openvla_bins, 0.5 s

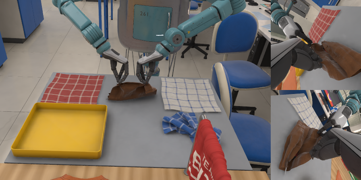R -69 -46 1083, 0 95 30, 100 1 -6, 0, tips 11 43 124, 20 43 123, 4 51 126. L 41 -41 1083, -7 95 30, 100 7 3, 0, tips 14 -39 125, 22 -50 125, 4 -49 125. Base. Camera 685, 5 -83 -56

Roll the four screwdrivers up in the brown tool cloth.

126 116 142 112 127 128 0 128 128 128 128 128 128 128 128 128 126 116 143 112 128 127 0 128 128 128 128 128 128 128 128 128 128 128 128
